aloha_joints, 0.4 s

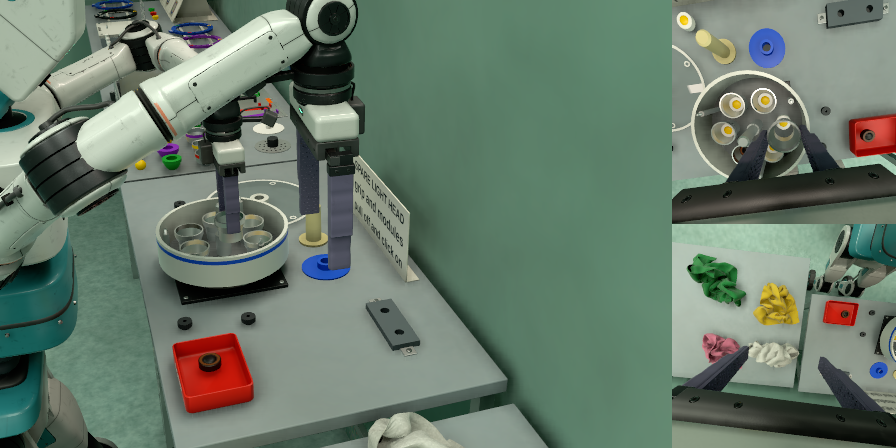R joints 145 43 -126 57 -61 115 -172, 462 -423 404, 0 0 -100, 0 100 0, 128. L joints 107 33 -97 106 -76 88 75, 419 113 154, 0 0 -100, 5 -100 0, 57. Torso joints 364. Camera 246 -1251 866, 24 85 -47, 96 -27 0
[1.865, 0.576, -1.687, 1.857, -1.323, 1.544, 1.312, 0.45, 2.532, 0.759, -2.193, 0.999, -1.070, 2.011, -3.003, 1.00, 0.364]

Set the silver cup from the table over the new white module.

[1.814, 0.583, -1.735, 1.887, -1.382, 1.482, 1.327, 0.41, 2.533, 0.763, -2.193, 1.008, -1.071, 2.008, -2.999, 1.00, 0.365]
